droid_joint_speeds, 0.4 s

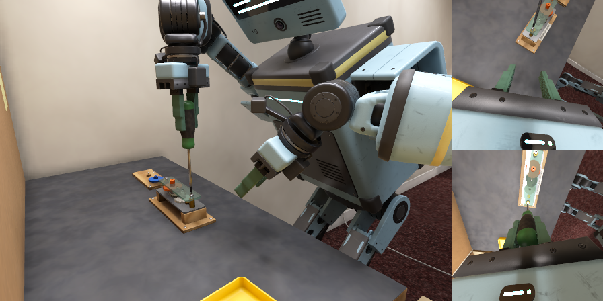R joints 157 -5 -110 71 -49 83 125, 487 76 230, 0 0 -100, -85 -52 0, 29. L joints 91 79 -56 139 -88 56 -3, 409 210 125, 32 -58 -75, -87 -49 1, 50. Torso joints 359. Base. Camera 658 641 322, -41 -88 -25, -91 42 -2

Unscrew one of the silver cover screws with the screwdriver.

[-0.02, 0.01, -0.01, 0.03, -0.02, -0.03, 0.00, 0.99, 0.00, 0.00, 0.00, 0.00, 0.00, 0.00, 0.00, 0.54, 0.000, 0.000, 0.000, 0.000]
